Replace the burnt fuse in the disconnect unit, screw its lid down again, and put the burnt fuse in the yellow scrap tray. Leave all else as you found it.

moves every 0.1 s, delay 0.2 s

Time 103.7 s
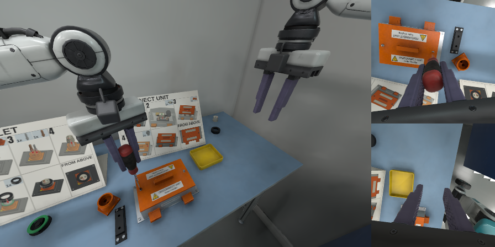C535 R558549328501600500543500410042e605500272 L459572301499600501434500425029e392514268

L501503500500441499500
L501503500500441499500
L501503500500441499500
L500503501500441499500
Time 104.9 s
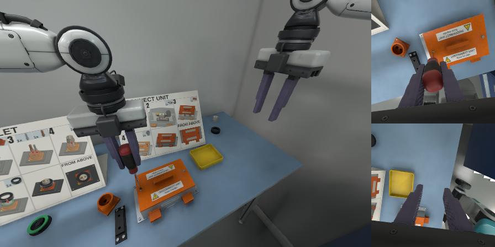C535 R558549328501600500543500410042e605500272 L459572300500600499593500538029e395500262

L500503500500466500500
L500503500500488500500
L500503500500497500500
hold
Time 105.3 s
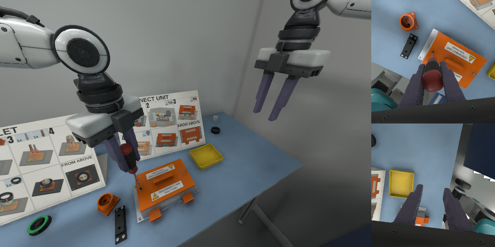C535 R558549328501600500543500410042e605500272 L459572301501600500544500590029e397495259

hold
L500500500
L500497500500504499500
L500496500500524500500
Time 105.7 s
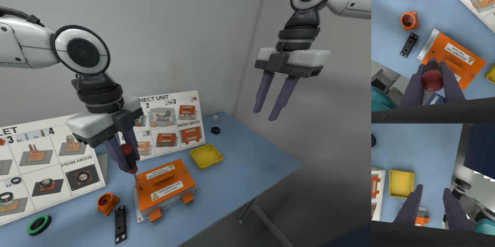C535 R558549328501600500543500410042e605500272 L459572300501600500542500591029e397495258

L500498500500546500500e496510506
L500500500500556500500
L500499500500558500500e496513508
L499499500500558501500
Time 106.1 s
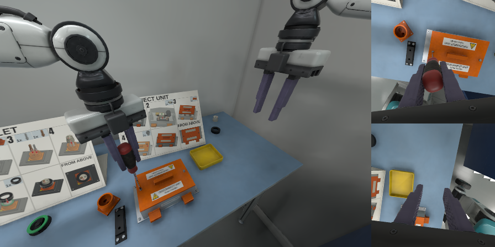C535 R558549328501600500543500410042e605500272 L459571300501600499579500561029e396497260

L500500500500558501500e498512508
L500501500500558500500
L500500501500558500500e498512506
L499500500500558500500
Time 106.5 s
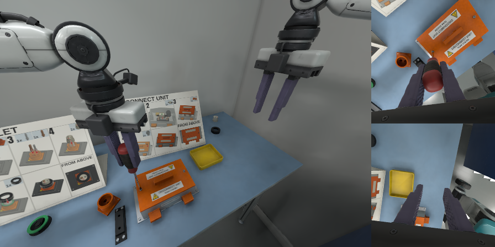C535 R558549328501600500543500410042e605500272 L459571300500600499597500477029e394503263

L500500500500558501500e498511505
L500500500501558501500
L500500500501558500500e498510504
L500500500500558500500
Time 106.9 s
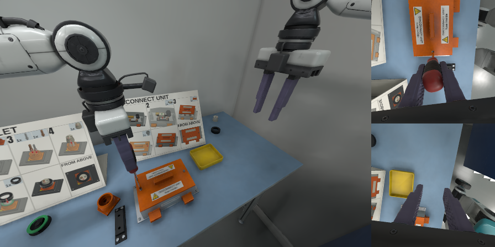C535 R558549328501600500543500410042e605500272 L459571300499600500543500410029e393509266

L500500500500558500500e499510504
L500500501500558501500
L500500500500558501500
L501500500500558500500e498510503
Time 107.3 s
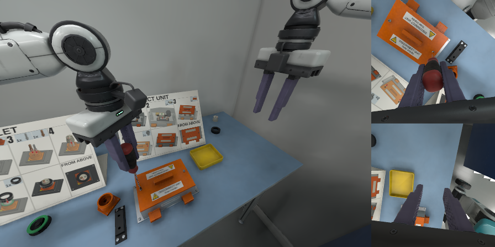C535 R558549328501600500543500410042e605500272 L459571300499600501456500410029e393513268

L500500500500558500500
L500500500500558500500e498509502
L500500500500558500500
L500500500500558500500
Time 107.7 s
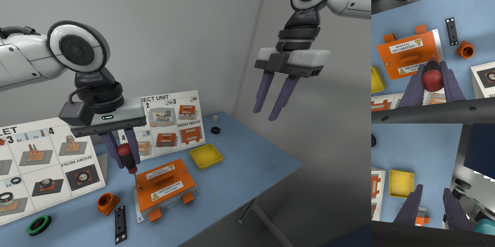C535 R558549328501600500543500410042e605500272 L459571300500600501402500478029e392518270

L501500500500554500500e500508503
L501503500500534500500
L500506500500508500500
L500504500500477500500
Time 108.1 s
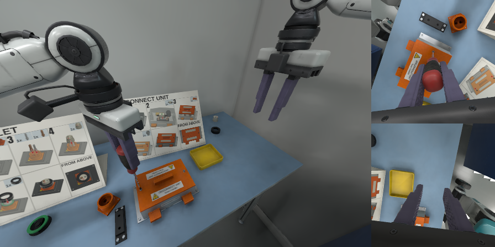C535 R558549328501600500543500410042e605500272 L459571301501600501417500556029e392523271

L500504500500452500500
L500504500500443500500e499490496
L500503500500441499500e499489495
L500503500500441499500
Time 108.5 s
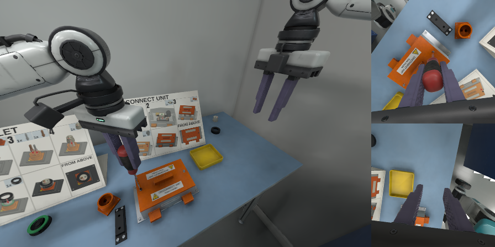C535 R558550328501600500543500410042e605500272 L459572301500600502401500516029e392523271

L500503500500441499500
L500503500500441499500e501490497
L501503500499441499500
L501503500499441499500e501489496
